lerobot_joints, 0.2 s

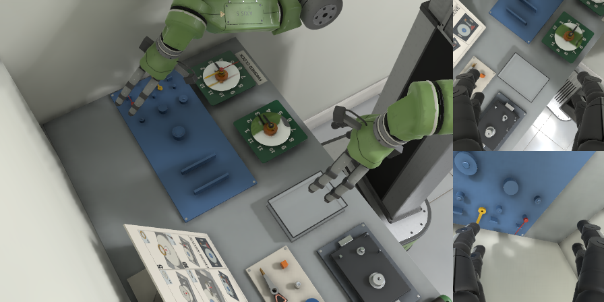R joints -1 10 10 91 141 99 108, 616 -230 89, 46 -15 -88, 70 67 25, 126, tips 18 -74 147, 18 74 147, -18 73 147, -18 -74 147. L joints 11 -38 43 129 130 162 155, 347 164 212, 31 -28 -91, -71 -70 -2, 126, tips 18 74 147, 18 -74 147, -18 -74 147, -18 74 147. Torso joints 784. Base. Camera 718 499 1054, -20 -45 -87, -92 39 1
{"right_j1.pos": -0.7, "right_j2.pos": 10.0, "right_j3.pos": 9.7, "right_j4.pos": 90.6, "right_j5.pos": 140.6, "right_j6.pos": 99.2, "right_j7.pos": 108.4, "right_grip.pos": 100, "right_thumb_x.pos": 18.3, "right_thumb_y.pos": -73.9, "right_thumb_z.pos": 146.6, "right_index_x.pos": 18.4, "right_index_y.pos": 74.3, "right_index_z.pos": 146.7, "right_middle_x.pos": -18.4, "right_middle_y.pos": 73.4, "right_middle_z.pos": 147.0, "right_ring_x.pos": -18.4, "right_ring_y.pos": -74.3, "right_ring_z.pos": 146.7, "left_j1.pos": 11.4, "left_j2.pos": -37.8, "left_j3.pos": 43.1, "left_j4.pos": 129.1, "left_j5.pos": 130.4, "left_j6.pos": 161.7, "left_j7.pos": 154.5, "left_grip.pos": 100, "left_thumb_x.pos": 18.4, "left_thumb_y.pos": 74.0, "left_thumb_z.pos": 146.6, "left_index_x.pos": 18.4, "left_index_y.pos": -74.1, "left_index_z.pos": 146.5, "left_middle_x.pos": -18.4, "left_middle_y.pos": -74.1, "left_middle_z.pos": 146.5, "left_ring_x.pos": -18.4, "left_ring_y.pos": 74.1, "left_ring_z.pos": 146.5, "t1.pos": 783.7, "forward.pos": 0.0, "left.pos": 0.0, "turn_left.pos": 0.0}

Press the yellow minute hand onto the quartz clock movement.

{"right_j1.pos": -0.5, "right_j2.pos": 10.0, "right_j3.pos": 9.6, "right_j4.pos": 90.6, "right_j5.pos": 141.0, "right_j6.pos": 98.7, "right_j7.pos": 108.2, "right_grip.pos": 100, "right_thumb_x.pos": 18.3, "right_thumb_y.pos": -73.9, "right_thumb_z.pos": 147.0, "right_index_x.pos": 18.4, "right_index_y.pos": 73.5, "right_index_z.pos": 146.8, "right_middle_x.pos": -18.4, "right_middle_y.pos": 73.6, "right_middle_z.pos": 146.8, "right_ring_x.pos": -18.4, "right_ring_y.pos": -74.8, "right_ring_z.pos": 146.2, "left_j1.pos": 11.4, "left_j2.pos": -37.8, "left_j3.pos": 43.1, "left_j4.pos": 129.1, "left_j5.pos": 130.4, "left_j6.pos": 161.7, "left_j7.pos": 154.6, "left_grip.pos": 100, "left_thumb_x.pos": 18.4, "left_thumb_y.pos": 74.0, "left_thumb_z.pos": 146.6, "left_index_x.pos": 18.4, "left_index_y.pos": -74.1, "left_index_z.pos": 146.5, "left_middle_x.pos": -18.4, "left_middle_y.pos": -74.1, "left_middle_z.pos": 146.5, "left_ring_x.pos": -18.4, "left_ring_y.pos": 74.1, "left_ring_z.pos": 146.5, "t1.pos": 783.7, "forward.pos": 0.1, "left.pos": 0.0, "turn_left.pos": 0.0}
